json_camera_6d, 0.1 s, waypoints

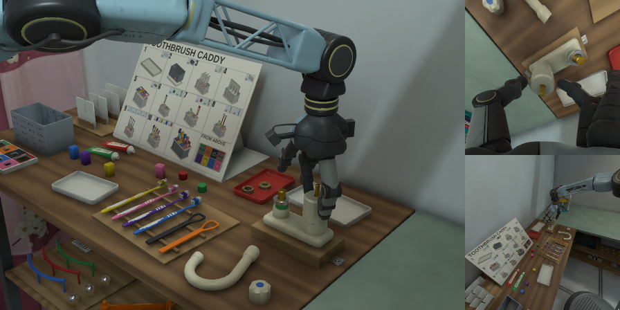R 160 80 1120, 2 90 44, -23 -42 88, 58, tips 0 -42 176, 30 121 160, 0 40 178, -30 119 162. Camera 683, 0 -90 -44
{"arm": {"position": [0.160, 0.080, 1.120], "rotation": [-0.973, 0.115, -0.199, -0.229, -0.422, 0.877], "gripper": 0.058, "thumb": [0.000, -0.042, 0.176], "index": [0.030, 0.121, 0.160], "middle": [0.000, 0.040, 0.178], "ring": [-0.030, 0.119, 0.162]}}

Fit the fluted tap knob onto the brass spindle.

{"arm": {"position": [0.161, 0.080, 1.121], "rotation": [-0.971, 0.123, -0.206, -0.239, -0.418, 0.876], "gripper": 0.058, "thumb": [0.000, -0.043, 0.176], "index": [0.030, 0.124, 0.158], "middle": [0.000, 0.040, 0.178], "ring": [-0.030, 0.123, 0.158]}}
